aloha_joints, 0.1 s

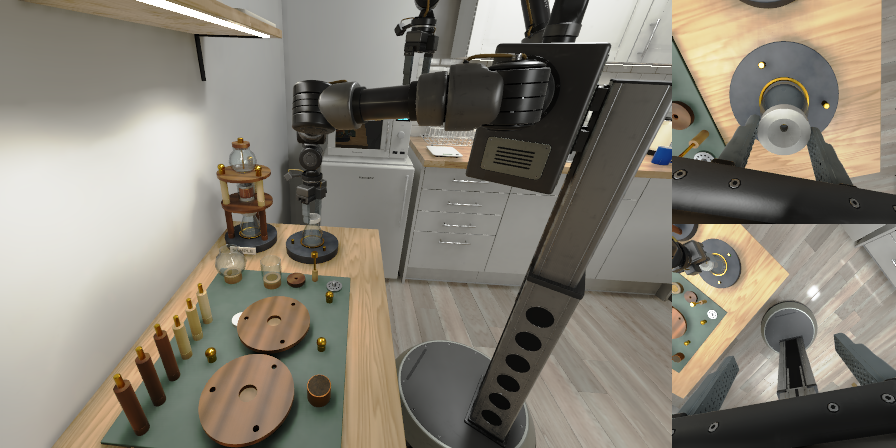R joints 158 3 -124 111 -35 54 -156, 385 -37 1327, 0 0 -100, 0 -100 0, 110. L joints 84 21 -110 74 -67 1 -29, 582 209 898, 0 0 -100, 11 -99 0, 55. Torso joints 836. Base. Camera -37 895 1361, 53 -71 -47, -79 -61 3
[1.465, 0.358, -1.915, 1.291, -1.177, 0.011, -0.507, 0.50, 2.760, 0.059, -2.156, 1.938, -0.615, 0.940, -2.716, 1.00, 0.836, 0.000, 0.000, 0.000]

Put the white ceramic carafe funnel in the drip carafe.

[1.458, 0.356, -1.918, 1.283, -1.171, 0.008, -0.512, 0.45, 2.760, 0.059, -2.156, 1.938, -0.615, 0.940, -2.716, 1.00, 0.836, 0.000, 0.000, 0.000]
